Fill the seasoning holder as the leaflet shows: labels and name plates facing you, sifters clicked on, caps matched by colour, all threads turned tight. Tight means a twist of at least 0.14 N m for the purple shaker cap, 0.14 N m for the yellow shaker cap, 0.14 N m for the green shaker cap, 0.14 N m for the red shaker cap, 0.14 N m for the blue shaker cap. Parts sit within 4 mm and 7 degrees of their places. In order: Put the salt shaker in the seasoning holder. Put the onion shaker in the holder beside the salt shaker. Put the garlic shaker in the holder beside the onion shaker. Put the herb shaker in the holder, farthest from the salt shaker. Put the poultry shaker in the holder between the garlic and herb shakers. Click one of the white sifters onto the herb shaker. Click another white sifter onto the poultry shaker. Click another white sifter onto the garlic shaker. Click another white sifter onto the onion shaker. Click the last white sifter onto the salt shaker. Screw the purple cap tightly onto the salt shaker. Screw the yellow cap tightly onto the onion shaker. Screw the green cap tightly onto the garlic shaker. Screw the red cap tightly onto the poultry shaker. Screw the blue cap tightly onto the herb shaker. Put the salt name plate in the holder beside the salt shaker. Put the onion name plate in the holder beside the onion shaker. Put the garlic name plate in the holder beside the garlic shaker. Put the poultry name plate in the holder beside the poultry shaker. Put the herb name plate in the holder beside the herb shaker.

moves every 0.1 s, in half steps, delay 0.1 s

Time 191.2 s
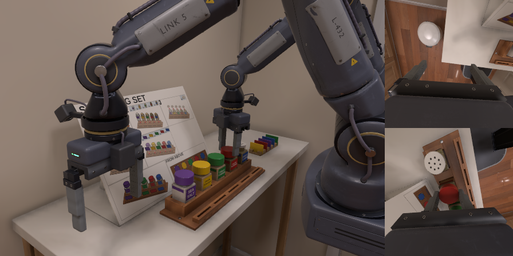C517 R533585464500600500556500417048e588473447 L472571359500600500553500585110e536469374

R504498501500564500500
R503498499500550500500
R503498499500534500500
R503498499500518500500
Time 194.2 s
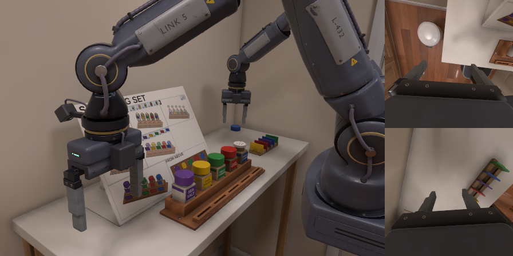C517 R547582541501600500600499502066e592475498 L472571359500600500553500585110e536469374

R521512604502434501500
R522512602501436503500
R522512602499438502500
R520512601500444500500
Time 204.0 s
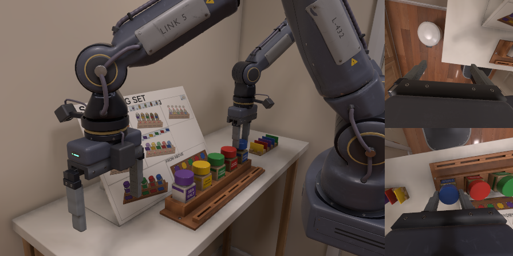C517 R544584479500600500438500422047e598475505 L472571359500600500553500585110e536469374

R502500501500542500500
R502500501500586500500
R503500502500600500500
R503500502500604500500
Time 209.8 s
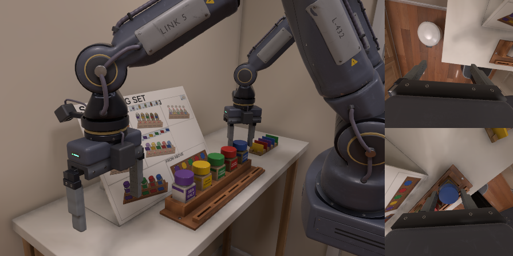C517 R544585479500600500597500524057e593467466 L472571359500600500553500585110e536469374

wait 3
R504498501500500500492
hold
hold
R502498501500538500500
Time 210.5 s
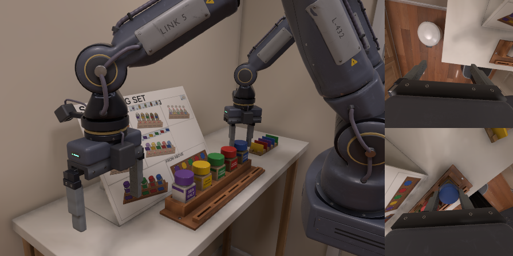C517 R544585479500600500597500524048e593467466 L472571359500600500553500585110e536469374

R502498501500576500500
R503498499500588500500e491508456
R503498499499590502500
R503500499500588500500
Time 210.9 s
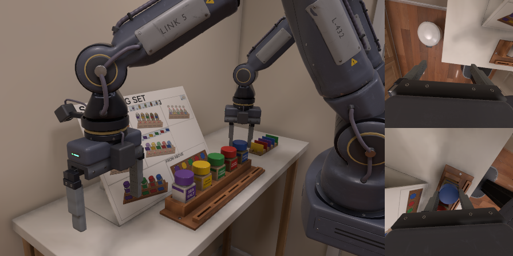C517 R544585479500600500598500479048e592467460 L472571359500600500553500585110e536469374

R504500501500588500500
R504498501500588500500
R504498501500590500500
R503500499500590500500
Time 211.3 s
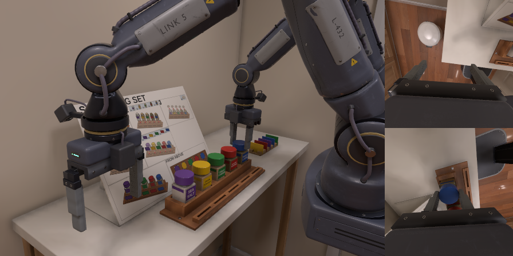C517 R544585479500600500564500423048e591470451 L472571359500600500553500585110e536469374

R503500499500588500500
R504498501500580500500
R504498501498568499500
R503500499498550499500
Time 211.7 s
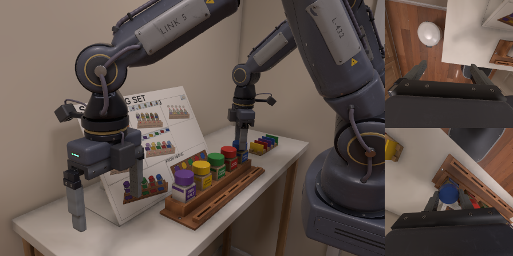C517 R544585479500600500504500400048e589473442 L472571359500600500553500585110e536469374

R503500499500534500500
R504498498500518500500
hold
hold
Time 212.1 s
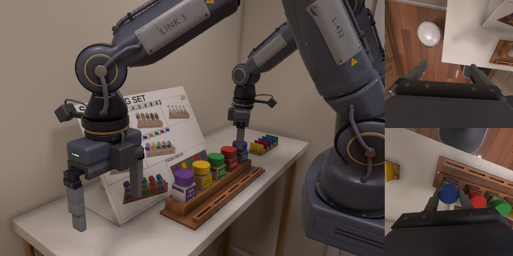C517 R544585479500600500478500403048e588475439 L472571359500600500553500585110e536469374

R504498501498500499518
hold
hold
hold
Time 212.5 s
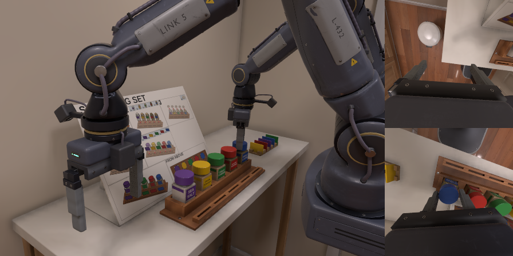C517 R544585479500600500477500403059e588475439 L472571358500600500553500585110e536469374

R502500501
hold
R503494502
R507470507
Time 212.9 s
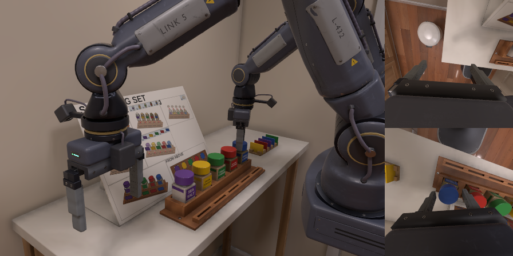C517 R544585479500600500477500403066e588476439 L472571359500600500553500585110e536469374

R514446519500494500500
R528450542500466500500
R541468562500436500500
R543490566500420500500
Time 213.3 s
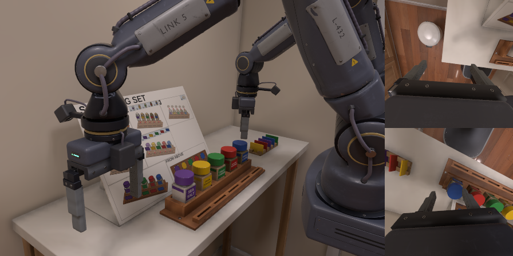C517 R548576485500600500495500400066e593470443 L472571358500600500553500585110e536469374

R540502559500414500460
R537508553500412500460
R534510551500412500460
R532508550500412500460
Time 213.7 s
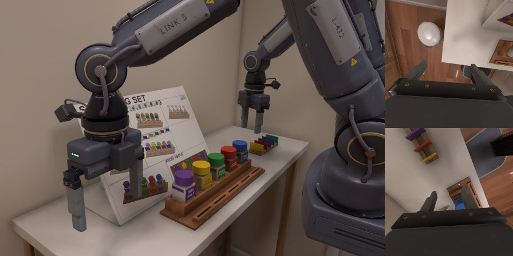C517 R556577498500600500556500417053e598464460 L472571359500600500553500585110e536469374

R532508547500410500500
R532508547500410500500
R532508547499412502500
R532508547499412502500
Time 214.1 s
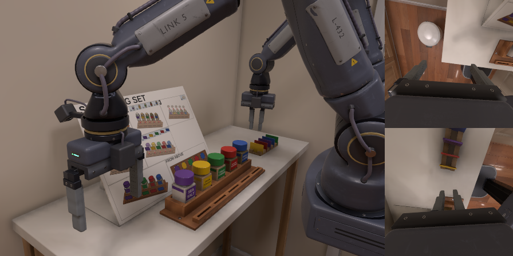C517 R562579509500600500596500471020e603462475 L472571359500600500553500585110e536469374

R533510548500412500500
R534510551500412500500
R536510555500410500500
R540514559500412500500
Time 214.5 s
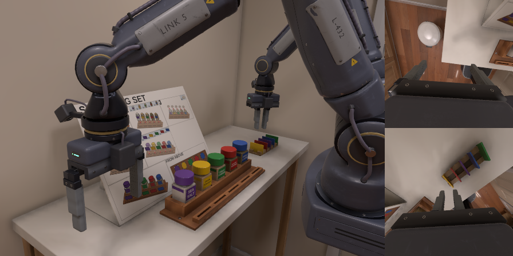C517 R569581520500600499593500537020e609462489 L472571359500600500553500585110e536469374

R542522563500420500500
R536532555502446501500
R528536542502472501500
R516528520500490500500
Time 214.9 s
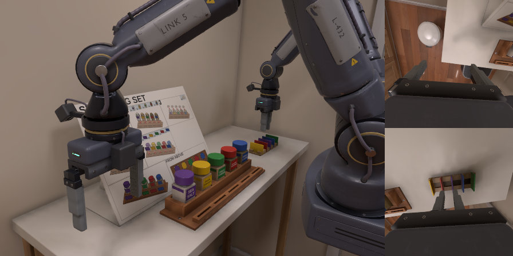C517 R577587532500600500564500576020e614465501 L472571359500600500553500585110e536469374

R506514506
R501504498
R501502498
hold
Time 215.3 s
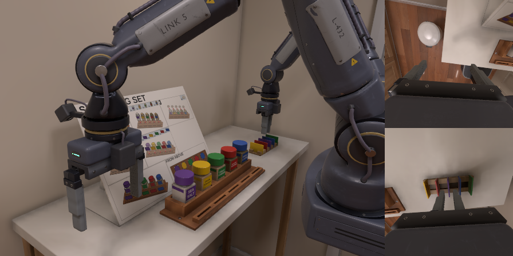C517 R578590534500600500562500578020e612467504 L472571359500600500553500585110e536469374

hold
hold
R504520498
R504542498500498500500
R502546497
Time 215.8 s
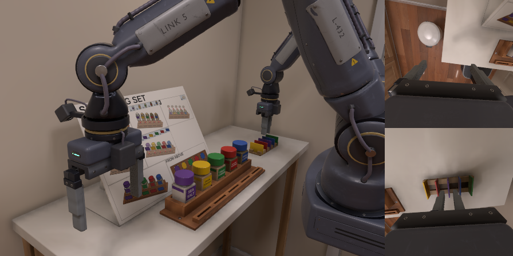C517 R578592534500600500563500578020e611468504 L472571359500600500553500585110e536469374

R501540498
R503522499
hold
hold
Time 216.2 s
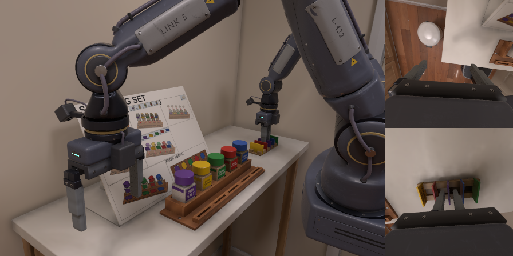C517 R578600533500600500562500578020e606473508 L472571359500600500553500585110e536469374

R501500498500500500480
hold
hold
hold
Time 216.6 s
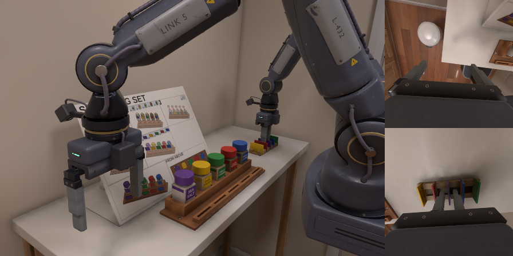C517 R578601533500600500562500578014e606473508 L472571359500600500553500585110e536469374

hold
hold
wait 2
R502466501
R501432496e533462464
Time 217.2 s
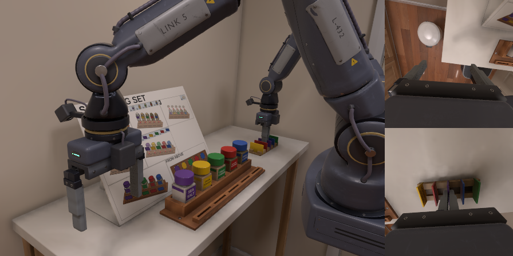C517 R578600533500600500562500578003e606473508 L472571359500600500553500585110e536469374

R496422473500506500500
R487434446500512500500
R480462420500518500500
R477490404500522500500
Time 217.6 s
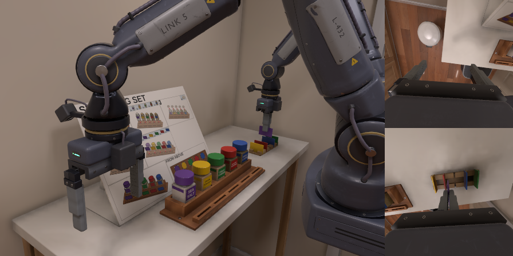C517 R576585525500600500567500574003e613464498 L472571359500600500553500585110e536469374

R474502397500526500500
R474504397500530500500
R473504394500534500500
R473504394497536501500
